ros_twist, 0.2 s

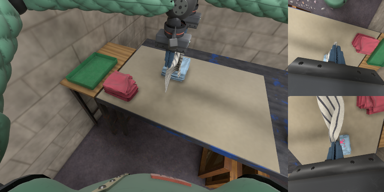R 744 -187 1197, 0 0 -100, 42 91 0, 2. L 558 -102 1197, 0 0 -100, 41 91 0, 2. Base. Head 0 52. Camera 141 -3 1521, 61 0 -79, 0 -100 0

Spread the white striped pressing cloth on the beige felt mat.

right_twist: {linear: {x: 0.000, y: 0.000, z: 0.000}, angular: {x: 0.00, y: 0.00, z: 0.00}}
right_gripper: {position: 0.005}
left_twist: {linear: {x: 0.000, y: 0.000, z: 0.000}, angular: {x: 0.00, y: 0.00, z: 0.00}}
left_gripper: {position: 0.000}
cmd_vel: {linear: {x: 0.000, y: 0.000}, angular: {z: 0.00}}
head: {pan: 0.00, tilt: 0.00}
